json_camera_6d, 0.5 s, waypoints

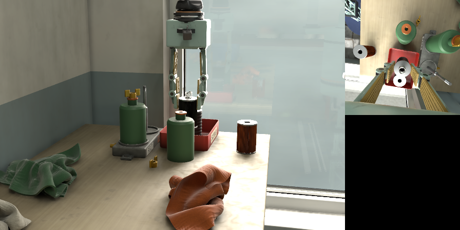R 47 -44 1409, 0 97 23, -97 -5 22, 57. Base. Camera 436, 0 -97 -24
{"arm": {"position": [0.047, -0.044, 1.409], "rotation": [-0.228, 0.229, -0.947, -0.974, -0.054, 0.221], "gripper": 0.057}, "base": [0.000, 0.000, 0.000]}

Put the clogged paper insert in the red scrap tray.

{"arm": {"position": [0.046, 0.004, 1.421], "rotation": [-0.228, 0.230, -0.946, -0.974, -0.053, 0.222], "gripper": 0.053}, "base": [0.000, 0.000, 0.000]}
